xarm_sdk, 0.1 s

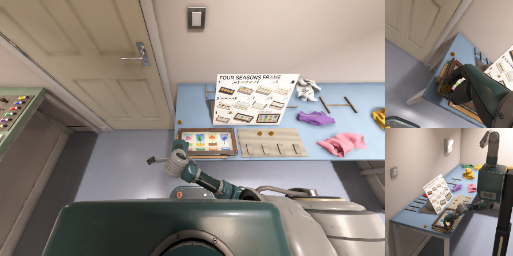R 324 69 833, 1 0 -100, 100 -1 1, 14, tips 7 33 124, 24 64 126, 6 60 126, -10 40 64, -21 40 58. Base. Head 0 62. Camera 116 -4 1495, 47 0 -88, 0 -100 0
arm.set_servo_cartesian([323.9, 68.9, 832.9, 179.2, 0.2, 89.7])
arm.set_gripper_position(123)
arm.move_thumb(6.7, 32.8, 124.3)
arm.move_index(24.3, 63.5, 125.9)
arm.move_middle(6.1, 60.0, 126.0)
arm.move_ring(-9.8, 40.2, 63.9)
arm.move_little(-21.1, 39.7, 57.8)
base.move(0.0, 0.0, 0.0)
head.move(0.0, 61.9)

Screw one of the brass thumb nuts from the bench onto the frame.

arm.set_servo_cartesian([321.7, 74.2, 832.9, 179.3, -0.2, 89.9])
arm.set_gripper_position(0)
arm.move_thumb(15.4, 36.5, 123.4)
arm.move_index(23.4, 60.7, 124.6)
arm.move_middle(6.0, 57.5, 125.1)
arm.move_ring(-9.9, 40.1, 63.5)
arm.move_little(-21.3, 39.8, 57.2)
base.move(0.1, 0.1, 0.0)
